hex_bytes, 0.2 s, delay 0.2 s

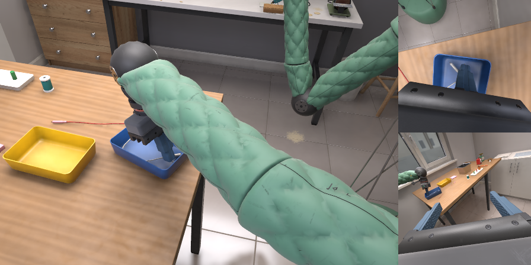R 160 280 1059, -85 19 -49, -49 4 87, 110. L -52 474 465, 26 96 -12, -61 7 -79, 0. Camera 504, 2 66 75, 100 -3 0

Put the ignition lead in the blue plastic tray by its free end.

8008008008008008000007FB7FE7FA800800800E1B
